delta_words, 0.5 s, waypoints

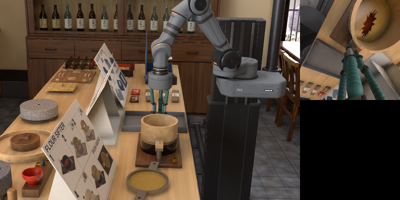R 54 666 1710, 0 100 0, -16 0 -99, 27. Base. Camera 772, 1 32 95, 100 -2 0

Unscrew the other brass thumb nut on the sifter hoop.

R right 1 up 2 away 1 tipnear 1 cw 24 open 15 B500500500
